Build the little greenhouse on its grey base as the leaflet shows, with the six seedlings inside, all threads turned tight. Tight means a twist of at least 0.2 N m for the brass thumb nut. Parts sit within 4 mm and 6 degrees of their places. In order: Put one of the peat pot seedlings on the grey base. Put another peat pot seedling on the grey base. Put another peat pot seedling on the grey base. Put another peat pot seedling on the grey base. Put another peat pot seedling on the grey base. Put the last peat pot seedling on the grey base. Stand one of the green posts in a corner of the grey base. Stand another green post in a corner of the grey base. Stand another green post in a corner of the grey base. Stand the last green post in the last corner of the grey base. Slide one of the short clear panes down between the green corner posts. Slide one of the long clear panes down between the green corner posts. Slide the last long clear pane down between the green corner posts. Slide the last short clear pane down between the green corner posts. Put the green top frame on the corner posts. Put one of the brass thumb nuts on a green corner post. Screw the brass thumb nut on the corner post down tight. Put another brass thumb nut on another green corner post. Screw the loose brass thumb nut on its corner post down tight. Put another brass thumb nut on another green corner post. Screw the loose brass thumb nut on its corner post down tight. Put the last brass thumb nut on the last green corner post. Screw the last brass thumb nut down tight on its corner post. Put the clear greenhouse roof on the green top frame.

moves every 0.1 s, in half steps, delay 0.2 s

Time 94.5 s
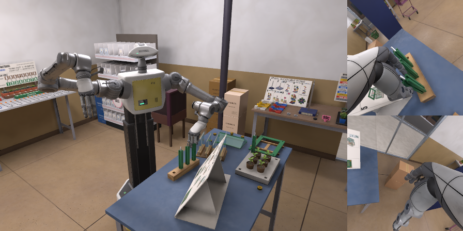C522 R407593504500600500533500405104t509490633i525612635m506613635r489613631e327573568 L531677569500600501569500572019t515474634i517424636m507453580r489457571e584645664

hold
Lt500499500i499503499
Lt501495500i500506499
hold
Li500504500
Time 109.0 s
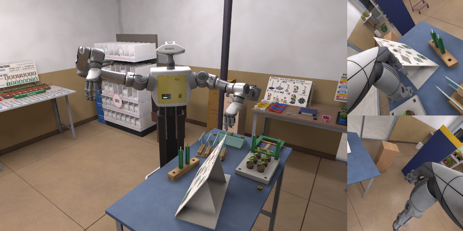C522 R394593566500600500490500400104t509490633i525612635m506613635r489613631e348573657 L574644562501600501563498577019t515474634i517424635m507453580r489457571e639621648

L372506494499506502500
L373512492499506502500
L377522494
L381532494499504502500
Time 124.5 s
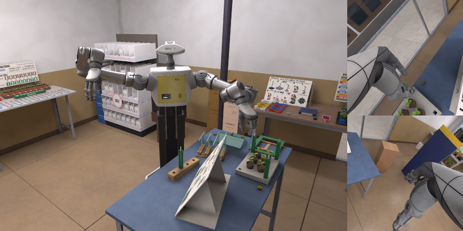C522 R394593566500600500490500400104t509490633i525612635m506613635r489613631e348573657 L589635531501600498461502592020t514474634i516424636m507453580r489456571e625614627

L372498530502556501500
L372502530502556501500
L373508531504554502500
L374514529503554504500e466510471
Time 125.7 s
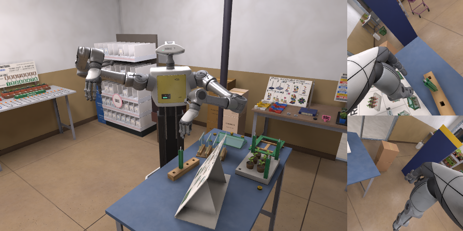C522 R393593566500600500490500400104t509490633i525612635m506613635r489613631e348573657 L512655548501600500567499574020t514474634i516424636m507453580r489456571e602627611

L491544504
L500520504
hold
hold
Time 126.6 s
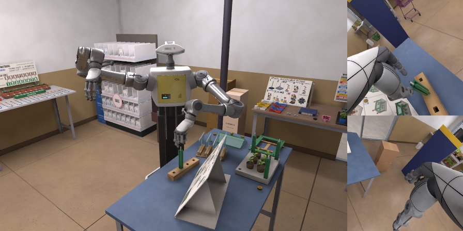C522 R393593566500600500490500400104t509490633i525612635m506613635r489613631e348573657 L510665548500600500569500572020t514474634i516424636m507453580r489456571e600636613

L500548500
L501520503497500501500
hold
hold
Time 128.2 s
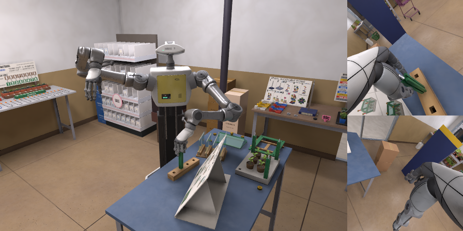C522 R394593566500600500490500400104t509490633i525612635m506613635r489613631e348573657 L510677547500600500569500572018t515473634i516425636m507453580r489456571e599641616

Lt501496500i501507500
Lt501496500i501507500
Lt500498500i501507500
Lt500496499i500506498
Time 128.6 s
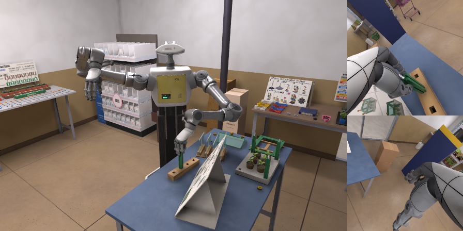C522 R394593566500600500490500400104t509490633i525612635m506613635r489613631e348573657 L510677547500600500569500572008t516467635i517434636m507453580r489456571e599641616

Lt501491497i501509496m500500497r500500498
Lt501488496i501510496r500500497
Lt501488497m500500496r500500497
Lt501488497i502511497m500500497r500500497
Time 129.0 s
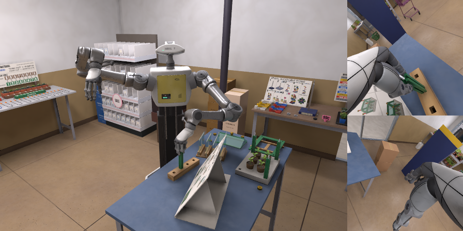C522 R394593566500600500490500400104t509490633i525612635m506613635r489613631e348573657 L510677547500600500569500572006t516467634i517437635m507453579r489456570e599642616

Lt501489497m500500497r500500497
Lt501489497m500500497r500500497
hold
L501496503t501489497m500500497r500499497
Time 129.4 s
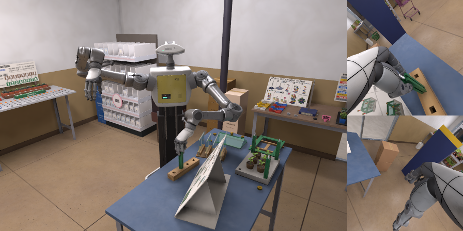C522 R394593566500600500490500400104t509490633i525612635m506613635r489613631e348573657 L510677547500600500569500572006t516466634i517436636m507452575r489456566e599642616

L501482503
L503464504t501489497m500500497r500499497
L503450504
L503440504t501489497m500500497r500499498
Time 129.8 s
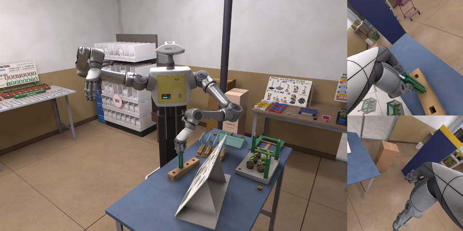C522 R394593566500600500490500400104t509490633i525612635m506613635r489613631e348573657 L510675547500600499569501572006t516466634i517435636m507452572r489455563e600640615

L504416502
L505396503e504432475
L516382508t501489497m500499498r500499499
L533378515
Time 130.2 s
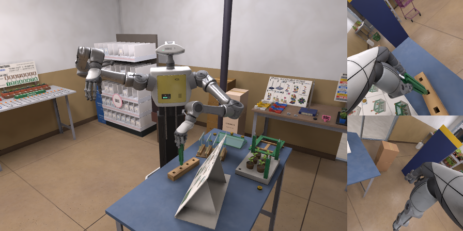C522 R394593566500600500490500400104t509490633i525612635m506613635r489613631e348573657 L510659547500600499569501572006t516466634i517435636m507452569r489454561e601630611

L551386522502498501500
L568396524t501488497
L586406525501496498500
L595416525501496498500
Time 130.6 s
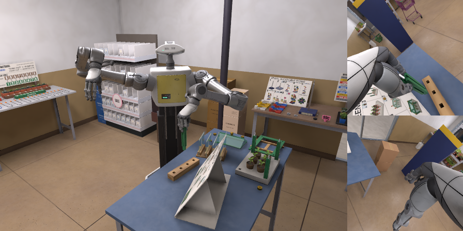C522 R394593566500600500490500400104t509490633i525612635m506613635r489613631e348573657 L520632551499600499568501573007t516466634i517436636m507451567r489453560e609615612

L604428521502496501500
L611438517502494501500
L617446509503494499500
L621452502503496499500
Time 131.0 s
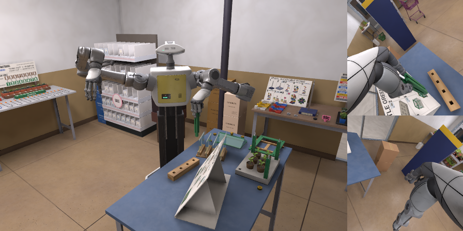C522 R394593566501600500490500400104t509490633i525612635m506613635r489613631e348573657 L542616555499600499565501576007t516467634i517436636m507451567r489453560e622605622

L623460494501496498500
L622468487501494498500
L622482478500494500500
L619496472500494500500
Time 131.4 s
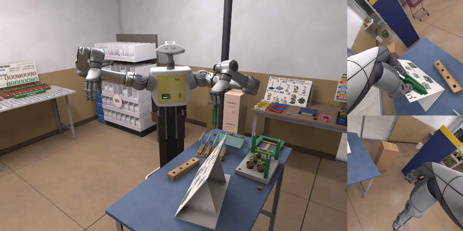C522 R394593566500600500490500400104t509490633i525612635m506613635r489613631e348573657 L564608554500600499563501577007t516467634i517436636m507451567r489453560e632600633

L606520470501494498500
L587542471
L565566475498496499500
L548588482498496499500
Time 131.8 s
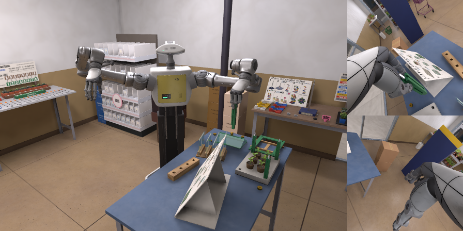C522 R394593566500600500490500400104t509490633i525612635m506613635r489613631e348573657 L590611547499600500560500580006t516466634i517436636m507451567r489453560e635601638

L530608491
L513620498
L502624501
L501624503
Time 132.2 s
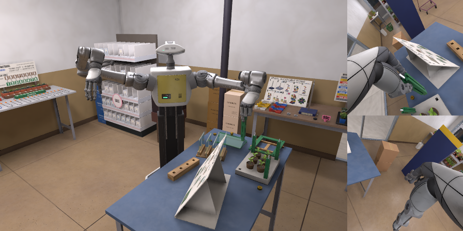C522 R394593566500600500490500400104t509490633i525612635m506613635r489613631e348573657 L598634544500600500559500581005t516465634i517437636m507451567r489453560e637612643

L501618503e497552514
L501608503
L498584504
L498556504
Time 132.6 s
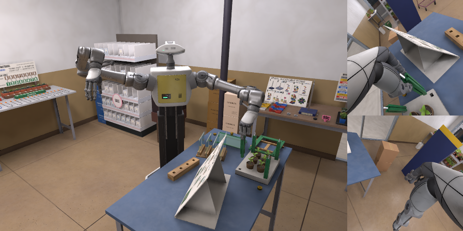C522 R394593566500600500490500400104t509490633i525612635m506613635r489613631e348572657 L598657543500600500559500581006t516466634i517436636m507451567r489453560e637623646

L501526503
hold
hold
hold
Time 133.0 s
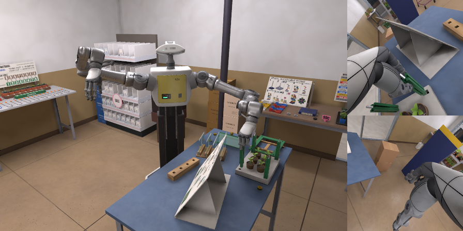C522 R394593566500600500490500400104t509490633i525612635m506613635r489613631e348572657 L598668544500600500559500581007t516466634i517435636m507451567r489453560e636627647

hold
L499498502
hold
hold
hold
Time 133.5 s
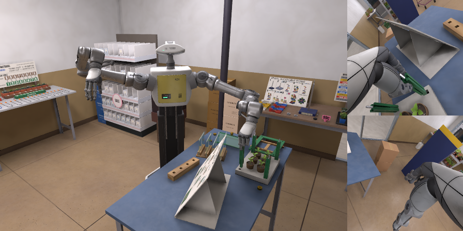C522 R394593566500600500490500400104t509490633i525612635m506613635r489613631e348573657 L597668544500600500559500581007t516466634i517435636m507451567r489453560e636627647

L501500503501496503500
L502504501501492507500
L502506501501492507500
L501506503502494505500
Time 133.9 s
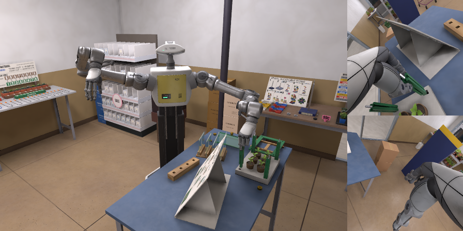C522 R394593566500600500490500400104t509490633i525612635m506613635r489613631e348572657 L597669543497600500556502583007t516466634i517435636m507451567r489453560e636628648

L501502503
L501500503499498502500
hold
hold
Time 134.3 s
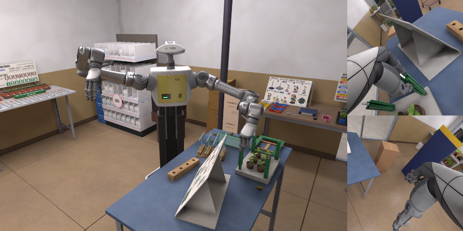C522 R394593566500600500490500400104t509490633i525612635m506613635r489613631e348572657 L597670544495600500554503584007t516466634i517435636m507451567r489453560e636629648

hold
L500500500
L500506500499502502500
L502508501
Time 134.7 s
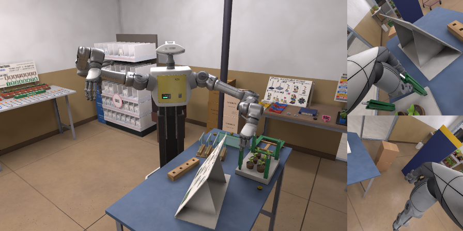C522 R394593566500600500490500400104t509490633i525612635m506613635r489613631e348572657 L598670543495600500554503584007t516466634i517435636m507451567r489453560e636629648

L501508503
L501508503
L501510503
L501510503
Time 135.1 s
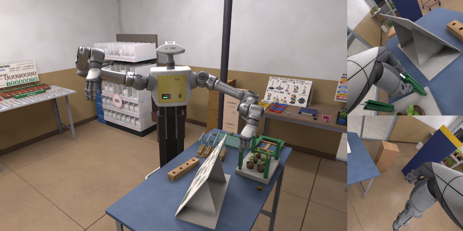C522 R394593566500600500490500400104t509490633i525612635m506613635r489613631e348573657 L598672543494600500554503584007t516466634i517435636m507451567r489453560e636630648

L501510503t503488497i501513496
L499508502
L499508502
L501508503
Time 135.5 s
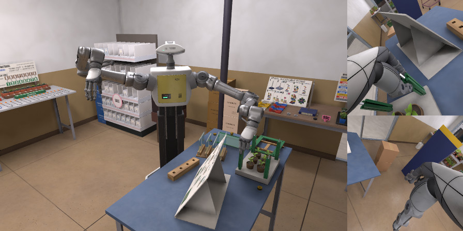C522 R394593566500600500490500400104t509490633i525612635m506613635r489613631e348573657 L597675543494600500554503584007t516466634i517435636m507451567r489453560e636631649

L501508503
L499508502
L499508502
hold
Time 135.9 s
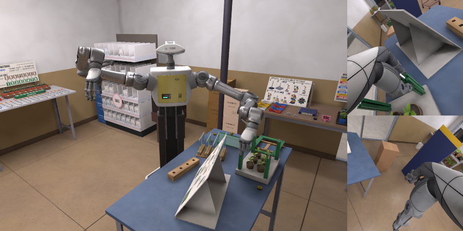C522 R394593566500600500490500400104t509490633i525612635m506613635r489613631e348573657 L597677543494600500554503584007t516466634i517435636m507451567r489453560e635633649

L501500503
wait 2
Lt502494498i501506498
Lt500499500i500501500
Lt500501500i500499500
hold
Lt500501500i500499500
Li500499500
Lt499505499i499495499m500500501r500500501
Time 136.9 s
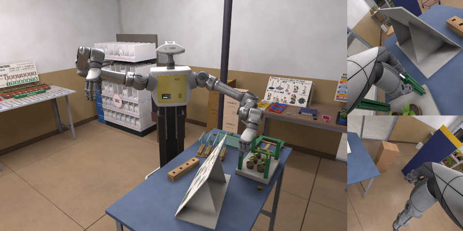C522 R394593566500600500490500400104t509490633i525612635m506613635r489613631e348573657 L598677543494600500554503584010t515469635i517433636m507451567r489453560e635633649

Lt499507499i499491499m500500502r500502505
Lt499507499i500491499m500501507
Lt499503500i500494500m500503507r500501506
Li500498500m500501508r500501506
Lt500499500m500500506r500501506
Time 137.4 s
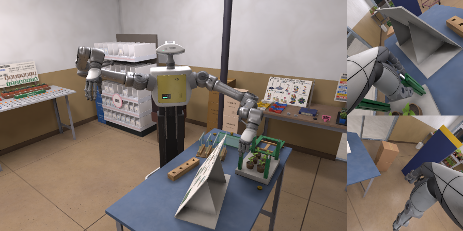C522 R394593566500600500490500400104t509490633i525612635m506613635r489613631e348573657 L598677543494600500554503584021t514476634i516424635m507453574r489455566e635633649

Lt500499500m499499505
hold
L501488503
L501470503m500500501
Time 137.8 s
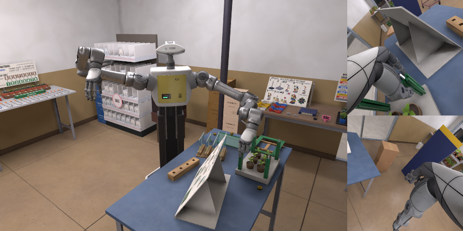C522 R394593566500600500490500400104t509490633i525612635m506613635r489613631e348573657 L598677543494600500554503584020t514475634i516424635m507453579r489456571e635633649

L499452502i500501500
L499438502
L501436503
L502448501
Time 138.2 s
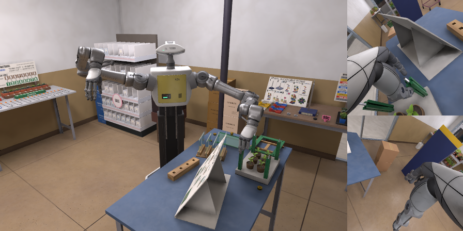C522 R394593566500600500490500400104t509490633i525612635m506613635r489613631e348572657 L598666543494600500554504584020t514475634i516424636m507453580r489456571e636629648

L501468503
hold
hold
hold
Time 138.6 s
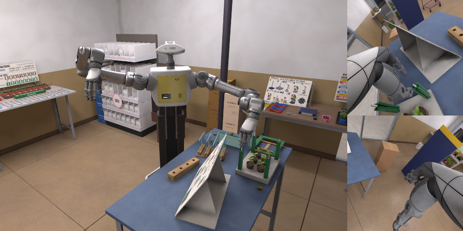C522 R394593566500600500490500400104t509490633i525612635m506613635r489613631e348573657 L598661543494600500554503584020t514475634i516424636m507453580r489456571e637625647

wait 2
Lt499503501i500495501m500500504
Lt497514502i500486502m499496522
Lt496526501i503473501m498474545
Lt495530499i507471499m499448550
Lt497523497i507479497m501440532
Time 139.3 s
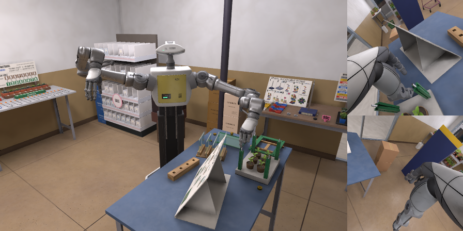C522 R394593566500600500490500400104t509490633i525612635m506613635r489613631e348573657 L598661543494600500554503584033t513482636i516414637m506453593r489456571e637625647

Li507489498m502461510
Lm502479500
hold
hold
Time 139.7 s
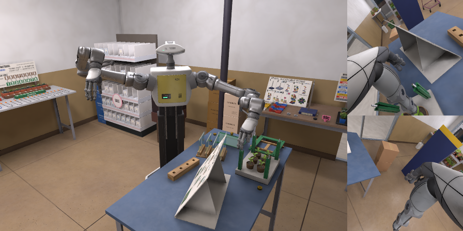C522 R394593566500600500490500400104t509490633i525612635m506613635r489613631e348573657 L598661543494600500554503584104t509510633i525388635m507392635r489456571e637625647

L501470503t501496501i500504501m500503500
L498442504500502500500t501492501i500507501m500508500
L491414513500506500500t502489501i500510501m500511500
L481400524501514498500t502489500i500510500m500511500
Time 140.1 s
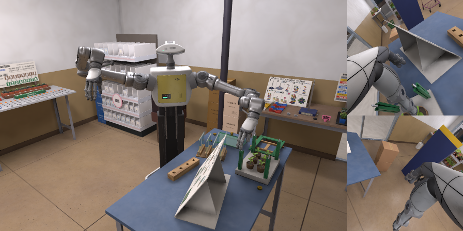C522 R394593566500600500490500400104t509490633i525612635m506613635r489613631e348572657 L598655543494600500555503584099t509506634i526391636m507391635r489456571e638623647

L469406542501524498500t502490500i500510500m500511500
L457428556503534499500t502490500i500509499m500511500
L444456572502544496500t502490500i500510500m500511500
L434480583502550496500t502489500i500510500m500511500
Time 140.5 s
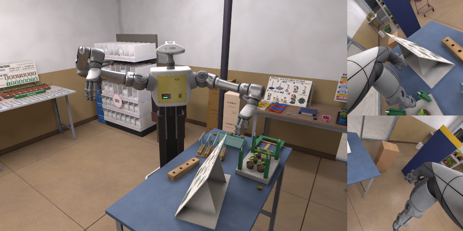C522 R394593566500600500490500400104t509490633i525612635m506613635r489613631e348572657 L591637551495600501568502573072t511493634i526404636m507405635r489456571e639614647

L427504593504556497500t502490500i500511500m500511500
L425520596504558497500t502490500i500511500m500511500
L427532597502558496500t501491500i500511500m500511500e500516504
L425540596501558498500t501491500i500511500m500511500e497520501
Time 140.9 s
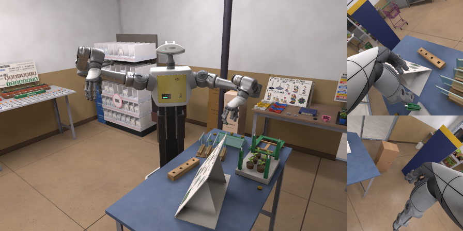C522 R394593566500600500490500400104t509490633i525612635m506613635r489613631e348573657 L576636570500600502591499541047t513481634i526417636m507419635r489456571e640614649

L425550596501558498500t501491500i500511500m500510500
L427558597501558498500t501491500i500506500m500505500
L429566592501554498500t500497500i500505500m500504500
L435576586499550497500t501497500
